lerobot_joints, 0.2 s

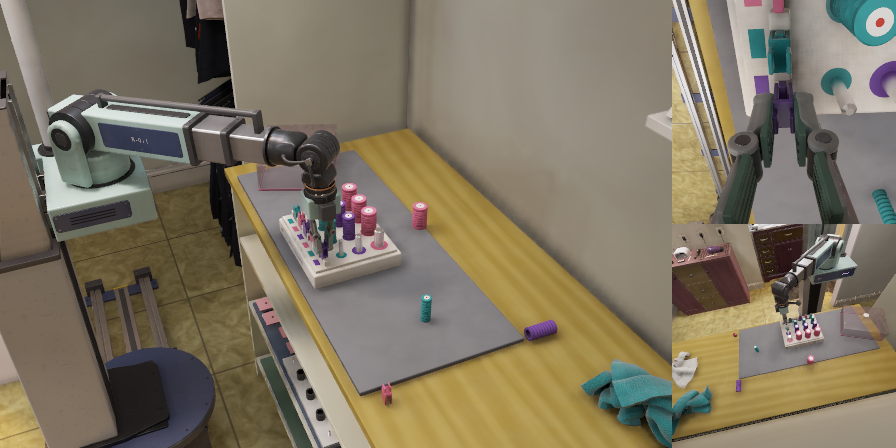R joints 45 93 65 65 0 -93 45, 466 -416 964, 0 0 -100, 100 0 0, 13. Torso joints 668. Base. Camera 71 -1564 1854, 29 77 -57, 93 -37 -3
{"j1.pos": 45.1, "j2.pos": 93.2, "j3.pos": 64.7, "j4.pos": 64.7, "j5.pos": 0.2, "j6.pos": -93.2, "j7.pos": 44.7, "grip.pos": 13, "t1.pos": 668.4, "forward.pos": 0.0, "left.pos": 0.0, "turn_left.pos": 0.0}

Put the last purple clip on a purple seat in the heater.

{"j1.pos": 45.1, "j2.pos": 91.8, "j3.pos": 64.3, "j4.pos": 64.3, "j5.pos": 0.2, "j6.pos": -91.9, "j7.pos": 44.7, "grip.pos": 8, "t1.pos": 668.4, "forward.pos": 0.0, "left.pos": -0.1, "turn_left.pos": 0.0}
